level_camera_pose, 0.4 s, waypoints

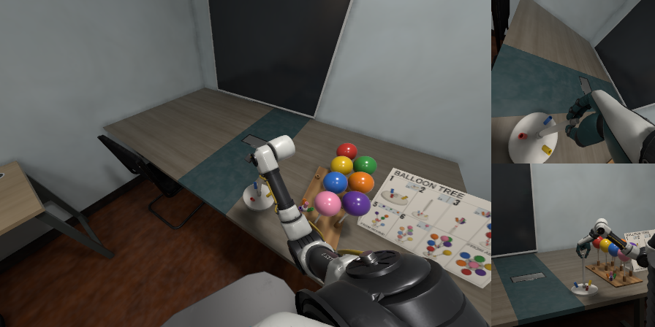R 73 517 512, 4 100 5, -32 -4 95, 8, tips 15 36 124, 23 58 124, 6 61 125, -10 43 56, -22 42 51. Base. Camera 750, 0 69 72, 100 0 0
R518629378504600505468496595008t500500500i500500500m500500500r500500500l500500500 B500500500

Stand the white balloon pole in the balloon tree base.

R518630378502600505468496595000t501517494i499493498m500487494r500500499
